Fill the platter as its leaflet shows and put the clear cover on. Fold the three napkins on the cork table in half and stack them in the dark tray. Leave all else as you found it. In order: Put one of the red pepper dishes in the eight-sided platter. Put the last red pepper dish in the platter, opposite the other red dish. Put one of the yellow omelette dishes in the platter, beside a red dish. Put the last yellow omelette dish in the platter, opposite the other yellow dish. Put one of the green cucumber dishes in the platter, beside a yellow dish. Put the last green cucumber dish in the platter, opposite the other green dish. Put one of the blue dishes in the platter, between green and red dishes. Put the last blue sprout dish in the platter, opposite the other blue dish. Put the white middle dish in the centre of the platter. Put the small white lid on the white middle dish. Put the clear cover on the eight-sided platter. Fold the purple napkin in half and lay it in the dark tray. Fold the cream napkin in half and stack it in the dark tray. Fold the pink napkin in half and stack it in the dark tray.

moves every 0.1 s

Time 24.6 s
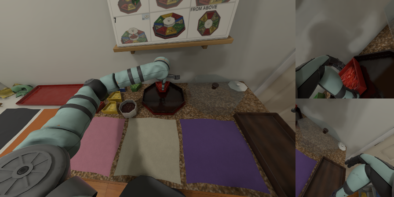C547 R601571277500600500542500591081t513490603i518589604m503589605e628537191 L514602364500600500492500400064t513498604i518422605m504421605e439563319 E526536

L500500506499500498500t499485500
L500500507499500498500
L500500507499500498500
L500500506
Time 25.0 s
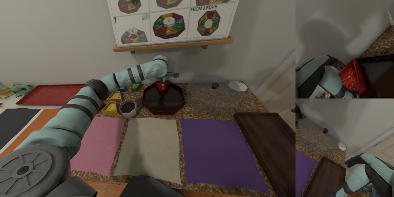C547 R601571277500600500542500591081t513490603i518589604m503589605e628537191 L514603367503600497492498400064t512498604i518422606m504421605e440564319 E526536

L499500504
L499499501
L499499499t502485500i499510500
L499499499
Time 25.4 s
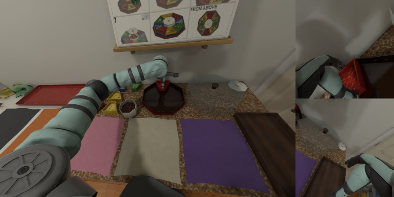C547 R601571277500600500542500591081t513490603i518589604m503589605e628537191 L514603368503600498492498400064t512498604i518422605m504421605e440564319 E526536

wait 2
Lt501492500i500505500m500503500
Lt499500500i500500501m500500501
Lt500501500i500499500m500499500
Lt500502500i500499500m500498500
L499499499t500502500i500498500m500498500
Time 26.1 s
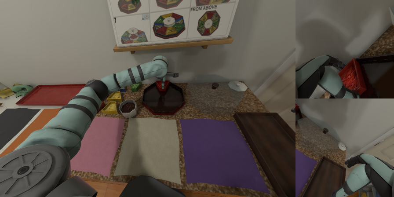C547 R601571277500600500542500591081t513490603i518589604m503589605e628537191 L514603368503600498492498400068t512500604i518420605m503420605e440564319 E526536

Lt500502500i500497500m500497500
Lt500505500i500496500m500496500
Lm500498500
hold
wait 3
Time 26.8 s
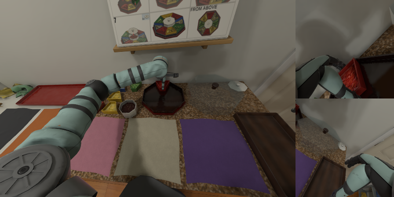C547 R601571277500600500542500591081t513490603i518589604m503589605e628537191 L514603368503600498492498400077t512506604i518416605m503416606e440564319 E526536

L499497499
L499495499
L499492499501500501500
L499490498501500502500
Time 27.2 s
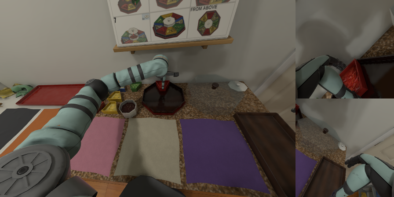C547 R601571277500600500542500591081t513490603i518589604m503589605e628537191 L514601368502600499492499400077t512506604i518416605m503416606e440563319 E526536

L498488495501500502500
L495486491502500502500
L489486481
L483488472500500500500
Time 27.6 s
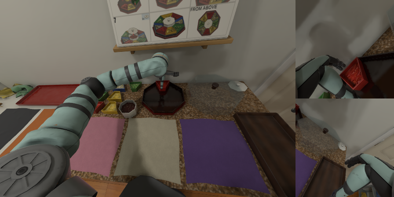C547 R601571277500600500542500591081t513490603i518589604m503589605e628537191 L511596362500600501492501400077t512506604i518416605m503416606e437561319 E526536

L477490470
L474491470
L469491473
L463491476
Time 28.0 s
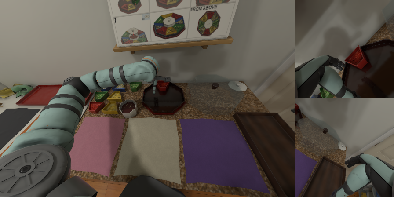C547 R601571277500600500542500591081t513490603i518589604m503589605e628537191 L499593350500600501492501400077t512506604i518416605m503416606e424557317 E526536

L459492479
L456493481
L454493483
L454493483
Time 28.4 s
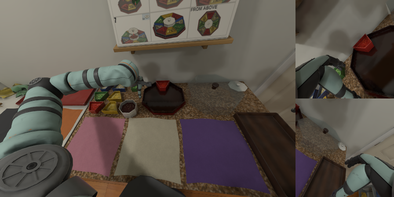C547 R601571277500600500542500591081t513490603i518589604m503589605e628537191 L480590342500600501491501400077t512506604i518416605m503416606e405550309 E526536

L453492483
L453492484
L453493484
L454493483
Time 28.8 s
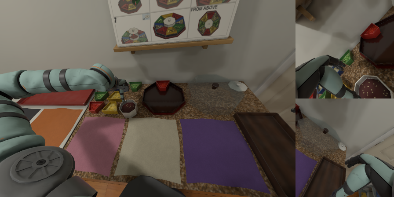C547 R601571277500600500542500591081t513490603i518589604m503589605e628537191 L460588335500600501492501400077t512506604i518416605m503416606e388534291 E526536

L456492483
L458492485
L464493487
L472494490e503476467
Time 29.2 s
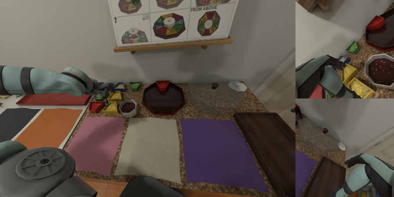C547 R601571277500600500542500591081t513490603i518589604m503589605e628537191 L443585329500600501491501400077t512506604i518416605m503416606e386509268 E526536

L481496493
L488498496
L494498498
hold
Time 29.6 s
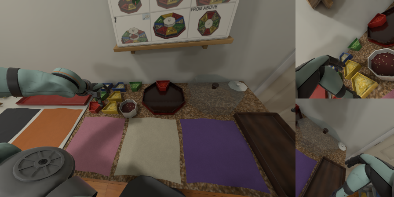C547 R601571277500600500542500591081t513490603i518589604m503589605e628537191 L439584328500600500492500400077t512506604i518416605m503416606e387505261 E526536

hold
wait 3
L500498500501501500500
L503496505503504499500
L507493511506508498500
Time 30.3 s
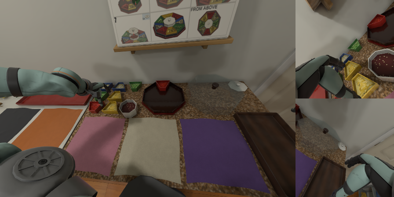C547 R601571277500600500542500591081t513490603i518589604m503589605e628537191 L439584329500600502489502401077t512506604i518416605m503416606e386506261 E526536

L511489517510513497500
L514485521513517497500
L517482523516522498500
L519479523519526499500
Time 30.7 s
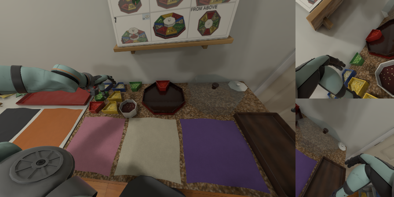C547 R601571277500600500542500591081t513490603i518589604m503589605e628537191 L446578339506598519464520409077t512506604i518416605m503416606e385509263 E526536

L521477521522530500500
L523476518525535502500
L522479512526539505500
L520484505527541509500
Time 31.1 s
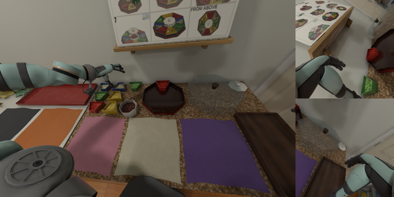C547 R601571277500600500542500591081t513490603i518589604m503589605e628537191 L456569347520587546425543450077t512506604i518416605m503416606e383513266 E526536

L517490498528543512500e497515514
L512499491527545514500e496518516
L503510486525547517500e498516517
L494519483522547520500e501514517
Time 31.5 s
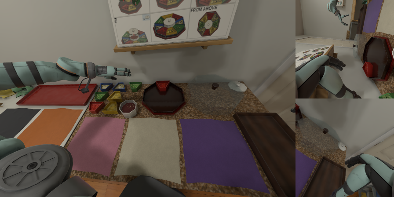C547 R601572277500600500542500591081t513490603i518589604m503589605e628538191 L462568345539571558408529526077t512506604i518416605m503416606e382519272 E526536

L484527482518546522500e503514518
L474531483514544524500e503513518
L464532485509541526500e504512518
L457530488504538526500
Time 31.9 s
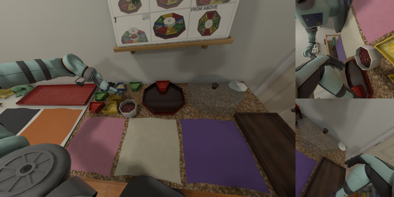C547 R601571277500600500542500591081t513490603i518589604m503589605e628537191 L454580338550573547436494577077t512506604i518416605m503416606e383523278 E526536

L452526491500534526500
L451519494496528526500
L453512496493523525500
L457506497491517522500
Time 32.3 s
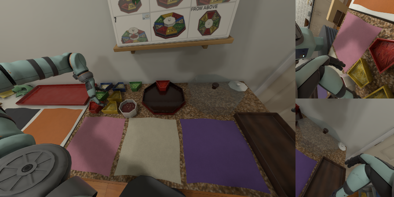C547 R601571277500600500542500591081t513490603i518589604m503589605e628537191 L430591334534592521489481598077t512506604i518416605m503416606e386527284 E526536

L463500498491512520500e509504515
L469497499492509518500
L475494500493506516500
L481494500494503513500
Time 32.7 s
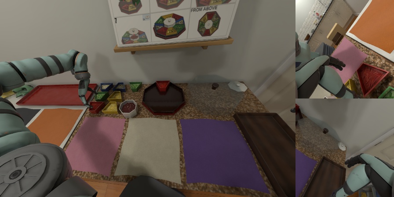C547 R601572277500600500542500591081t513490603i518589604m503589605e628537191 L416592334514599507506492599077t512506604i518416605m503416606e388529289 E526536

L487494500495501510500
L491496500496500507500
L495497499498500504500
L498497498
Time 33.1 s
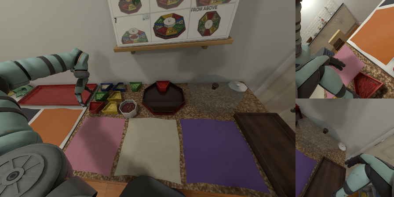C547 R601572277500600500542500591081t513490603i518589604m503589605e628537191 L410590334501600500508500600077t512506604i518416605m503416606e390529291 E526536

L499498499
hold
hold
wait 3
L501498498
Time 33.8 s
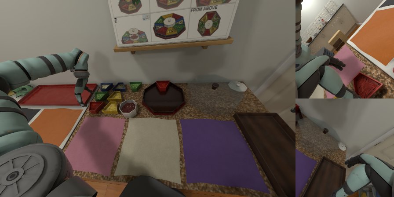C547 R601572277500600500542500591081t513490603i518589604m503589605e628537191 L410590334500600500508500600077t512506604i518416605m503416606e390529291 E526536

hold
hold
L500501499t500498500i500502500
L500504499t500496501
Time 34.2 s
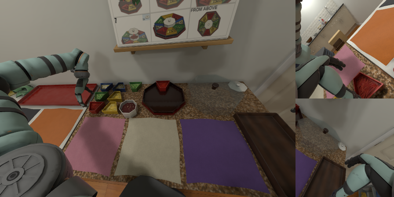C547 R601572277500600500542500591081t513490603i518589604m503589605e628537191 L410591334500600500508500600076t512505604i518417605m503416606e390529291 E526536

L500508499t501492502i500505501m500502500
L500511499t500498500i500501500m500500499
L500515499t500495501i500503501m500501500
L499516499t500491500i500506501m500503500
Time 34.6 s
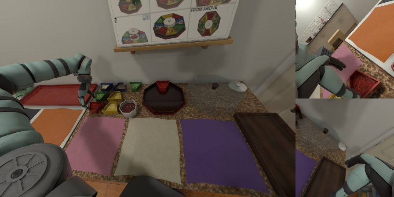C547 R601572277500600500542500591081t513490603i518589604m503589605e628537191 L410597334500600500508500600068t513499606i518420606m503417605e390531293 E526536

L499514499t500503499i500498499m500501500
L500511499t500506499i500497499
L500507499
L500503499i500498500
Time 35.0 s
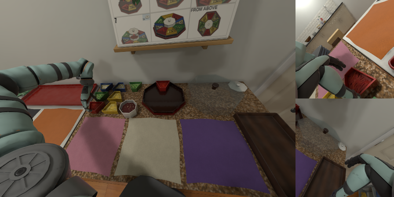C547 R601572277500600500542500591081t513490603i518589604m503589605e628537191 L410602334500600500508500600072t512503605i518419605m503418605e391533294 E526536

hold
L500499499
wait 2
L500499499
L500500499
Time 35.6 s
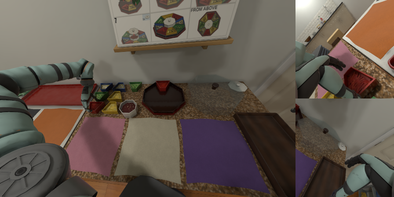C547 R601572277500600500542500591081t513490603i518589604m503589605e628537191 L410602334500600500508500600073t512503605i518418605m503418605e391533294 E526536

L500502499
L500503499
L500504499
L500505498
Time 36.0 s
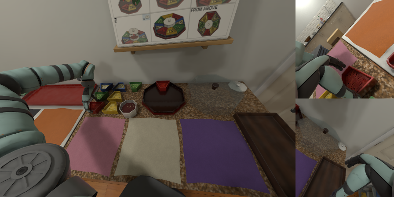C547 R601572277500600500542500591081t513490603i518589604m503589605e628537191 L410605334500600500508500600073t512503605i518418606m503418605e391534294 E526536

L500505498
L500503499
L500501499
L500500499
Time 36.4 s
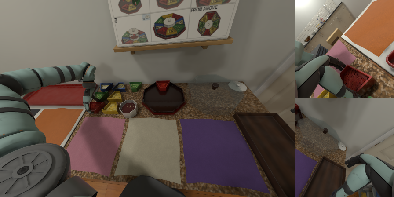C547 R601572277500600500542500591081t513490603i518589604m503589605e628537191 L410606334500600500508500600073t512503605i518418606m503418605e391534295 E526536

hold
L501499499
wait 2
Lt500498500i500502500m500503500
Lt500496500i500504500m500505500
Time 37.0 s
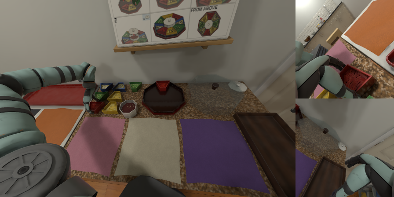C547 R601572277500600500542500591081t513490603i518589604m503589605e628537191 L410607334500600500508500600072t513503605i518418606m503419605e391535295 E526536

Li500504500m500505500
Lt500501500i500504500m500505500
Li500504500m500501500
Lt500497500i500501500
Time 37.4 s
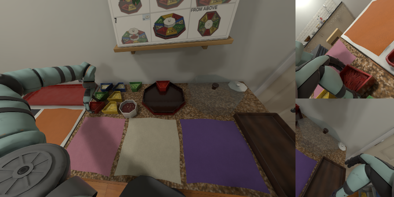C547 R601572277500600500542500591081t513490603i518589604m503589605e628537191 L410607334500600500508500600068t512503605i518423605m504423605e391535295 E526536

Lt500489501i500502500m500501500
Lt501484501i500505501m500504500
Lt501485501i500508501m500505500
Li500509501m500506500
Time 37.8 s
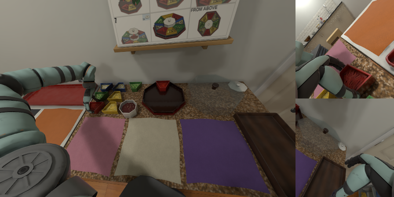C547 R601572277500600500542500591081t513490603i518589604m503589605e628537191 L410607334500600500508500600064t513499605i518423606m504422605e391535295 E526536

L500496499t500487500
L500493499
L500487499
L500483498
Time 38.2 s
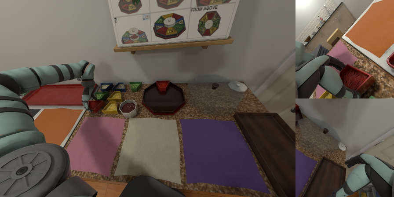C547 R601572277500600500542500591081t513490603i518589604m503589605e628537191 L410603334500600500508500600064t513499605i518423606m504423605e391534294 E526536

L500479498
L500476499
L502476498500503500500
L504478497500506500500
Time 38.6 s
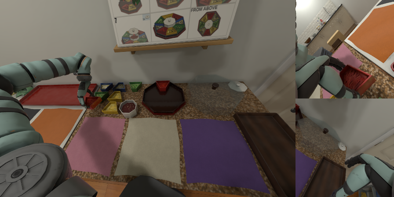C547 R601572277500600500542500591081t513490603i518589604m503589605e628537191 L410594334500600500511500599064t513499605i518423606m504423605e390531292 E526536

L508486497500511500500
L511494495500515500500
L512497495500516501500
L511498495500517500500
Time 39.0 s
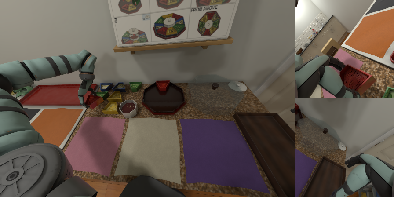C547 R601572277500600500542500591081t513490603i518589604m503589605e628537191 L415591332500600500533500594064t513499605i518423606m504423605e391530292 E526536

L511498494499517500500
L512498494499516500500
L512498495500517500500
L511498495500517500500
